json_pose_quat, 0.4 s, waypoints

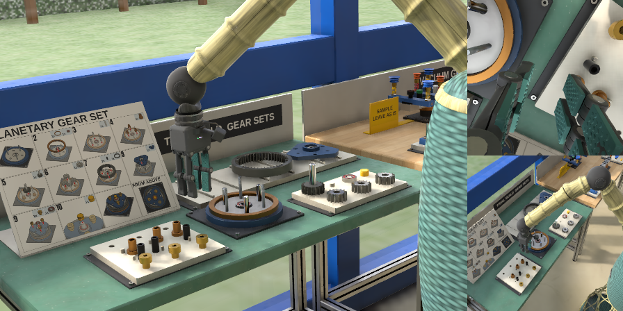R 759 -19 120, 0 -1 -100, 3 100 -1, 36. Camera -224 1076 615, 59 -75 -28, -79 -61 -6
{"arm": {"position": [0.759, -0.019, 0.120], "rotation": [0.000, 0.015, 1.000, -0.005], "gripper": 0.036}}

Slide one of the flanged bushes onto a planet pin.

{"arm": {"position": [0.771, 0.040, 0.090], "rotation": [0.000, 0.080, 0.997, 0.000]}}
